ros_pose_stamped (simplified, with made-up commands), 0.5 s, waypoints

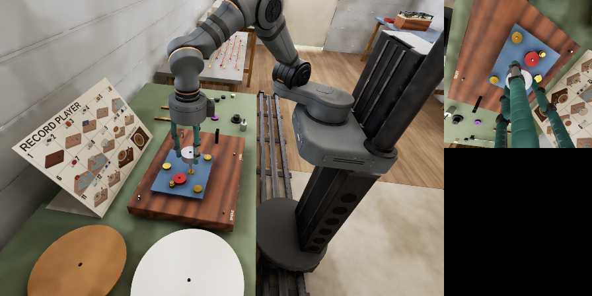R 505 213 164, 0 0 -100, 33 95 0, 56. Base. Camera 369 730 651, 5 -75 -66, -99 -12 6
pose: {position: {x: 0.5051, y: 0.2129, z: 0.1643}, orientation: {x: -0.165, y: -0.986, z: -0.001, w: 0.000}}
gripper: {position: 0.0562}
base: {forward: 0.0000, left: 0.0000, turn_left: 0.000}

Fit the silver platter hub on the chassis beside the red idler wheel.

pose: {position: {x: 0.5058, y: 0.2103, z: 0.1485}, orientation: {x: -0.172, y: -0.985, z: 0.001, w: -0.001}}
gripper: {position: 0.0473}
base: {forward: 0.0000, left: -0.0003, turn_left: 0.000}
